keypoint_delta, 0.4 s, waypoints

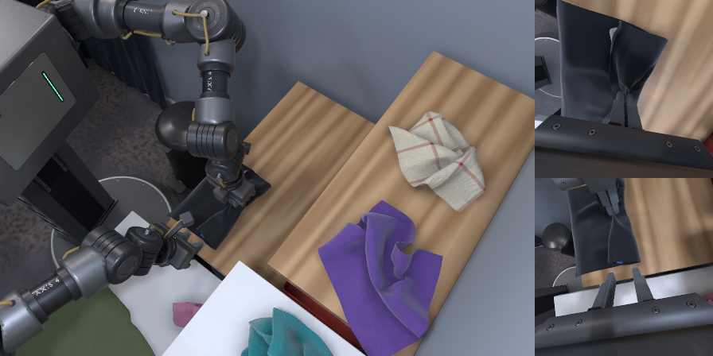R -205 977 349, 30 87 39, 80 0 -61, 30. L -111 1008 469, 0 100 1, 79 1 -61, 2. Base. Camera 1842, -2 88 47, 100 3 0

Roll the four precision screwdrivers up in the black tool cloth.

R500500500 L510478494503500496496500501 B500500500
